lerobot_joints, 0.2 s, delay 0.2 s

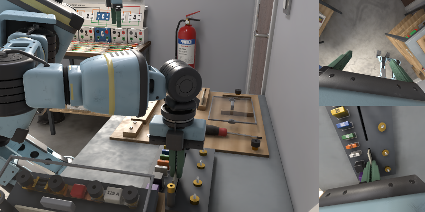R joints 113 102 -84 99 -89 88 -61, 343 -625 862, 0 0 -100, 85 -52 0, 3. L joints 13 120 34 113 121 -90 37, 419 369 1046, 0 0 -100, 0 -100 0, 110. Torso joints 344. Base. Camera 128 -1147 1255, 29 87 -39, 95 -32 0
{"right_j1.pos": 113.4, "right_j2.pos": 101.5, "right_j3.pos": -84.3, "right_j4.pos": 99.4, "right_j5.pos": -88.7, "right_j6.pos": 87.7, "right_j7.pos": -60.7, "right_grip.pos": 2, "left_j1.pos": 12.8, "left_j2.pos": 120.0, "left_j3.pos": 34.4, "left_j4.pos": 112.8, "left_j5.pos": 120.9, "left_j6.pos": -90.0, "left_j7.pos": 36.7, "left_grip.pos": 100, "t1.pos": 343.7, "forward.pos": 0.0, "left.pos": 0.0, "turn_left.pos": 0.0}

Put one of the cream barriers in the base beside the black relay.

{"right_j1.pos": 113.0, "right_j2.pos": 101.5, "right_j3.pos": -84.7, "right_j4.pos": 99.4, "right_j5.pos": -88.8, "right_j6.pos": 86.9, "right_j7.pos": -60.7, "right_grip.pos": 0, "left_j1.pos": 12.8, "left_j2.pos": 120.0, "left_j3.pos": 34.4, "left_j4.pos": 112.9, "left_j5.pos": 120.9, "left_j6.pos": -90.0, "left_j7.pos": 36.7, "left_grip.pos": 100, "t1.pos": 343.7, "forward.pos": -0.1, "left.pos": 0.0, "turn_left.pos": 0.0}
